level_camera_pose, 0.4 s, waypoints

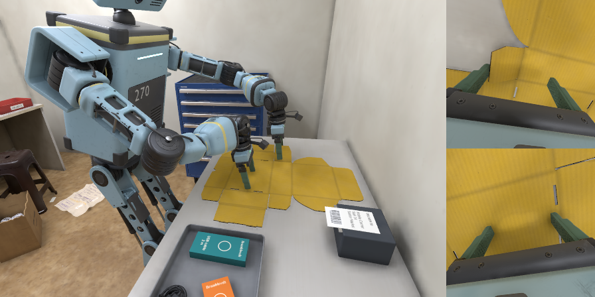R 79 501 778, 21 98 -5, -25 0 -97, 110. L 218 463 911, 13 99 -6, -24 -3 -97, 110. Base. Camera 518, -2 44 90, 100 5 0
R520625444521598495475500403110 L554616478513599494476497403110 B500500500

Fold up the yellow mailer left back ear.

R520628444521598495476500403110 L552613468511599486475489404069
